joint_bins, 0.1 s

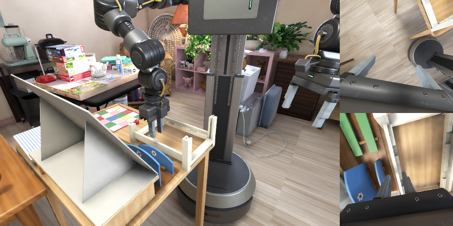R joints 79 23 -116 88 -59 -9 85, 505 -203 105, 0 0 -100, -94 35 0, 30. L joints 95 41 -118 115 -56 -7 97, 473 244 231, 8 -15 -99, -89 -45 0, 110. Torso joints 828. Base. Camera 1055 44 491, -84 -29 -46, -31 95 -3

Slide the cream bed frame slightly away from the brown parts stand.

125 127 127 125 130 127 126 69 128 128 128 128 128 128 128 255 128 128 128 128
